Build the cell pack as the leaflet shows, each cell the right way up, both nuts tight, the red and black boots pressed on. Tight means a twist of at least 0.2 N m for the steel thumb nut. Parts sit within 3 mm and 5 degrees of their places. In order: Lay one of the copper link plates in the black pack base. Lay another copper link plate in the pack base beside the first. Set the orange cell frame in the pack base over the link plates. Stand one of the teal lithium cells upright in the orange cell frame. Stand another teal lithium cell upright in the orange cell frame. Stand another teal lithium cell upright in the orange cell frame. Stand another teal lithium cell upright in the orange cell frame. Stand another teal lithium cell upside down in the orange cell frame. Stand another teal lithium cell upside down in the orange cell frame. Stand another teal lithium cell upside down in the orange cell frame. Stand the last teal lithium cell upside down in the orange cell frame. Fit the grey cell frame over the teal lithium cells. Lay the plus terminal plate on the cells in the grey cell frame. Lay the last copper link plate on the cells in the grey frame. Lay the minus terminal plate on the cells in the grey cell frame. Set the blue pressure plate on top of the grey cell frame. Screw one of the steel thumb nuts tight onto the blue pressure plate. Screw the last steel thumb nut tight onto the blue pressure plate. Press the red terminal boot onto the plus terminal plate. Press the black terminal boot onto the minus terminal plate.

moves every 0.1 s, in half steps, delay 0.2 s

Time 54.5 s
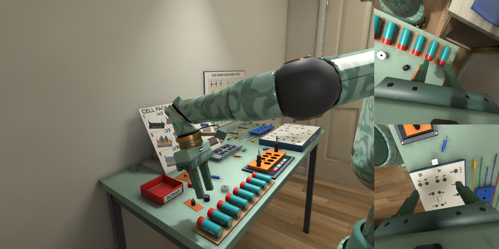C513 R627564511499600499425500566092e698503527 L511578369524595480444497417038e547509329

L492530494499510498500
R500500500 L496534498e500510513
L500526500
L500510500
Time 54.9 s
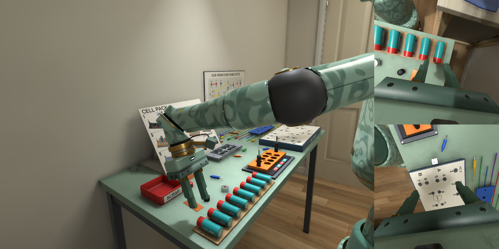C513 R627564511500600500425500566092e698503527 L507583367526594477433500425038e546512334

L502502499
hold
hold
L503512495501500502497
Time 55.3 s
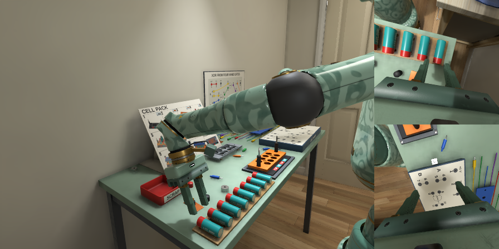C513 R627564512500600500425500566092e698503527 L507586366526594477433500426038e546513335

L504528489503500500500
L504532489
L504530492
L503526497
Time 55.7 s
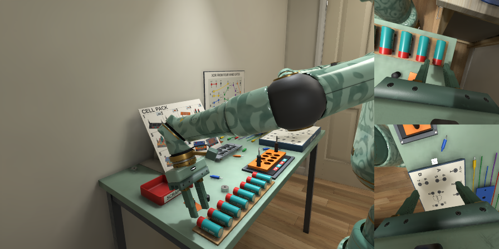C513 R627564512500600500425500566092e698503527 L508589365525594477433500426035e547515334

L502522499
L500512500
L500504500
hold
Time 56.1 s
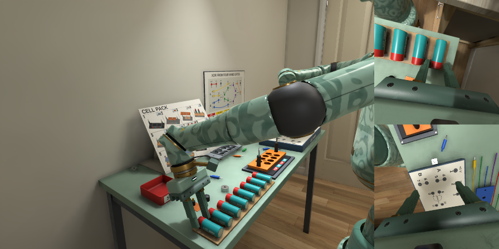C513 R627564511500600500425500566092e698503527 L508595364526594478433501426035e547518335

hold
L502500499500500500465
hold
hold
L500498500
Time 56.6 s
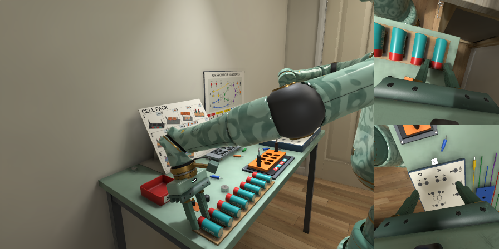C513 R627564511500600500425500566092e698503527 L508596364526594478433500426035e547518335

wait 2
L500476500
L503450500
L508424506501498504500
L514410517502498509500
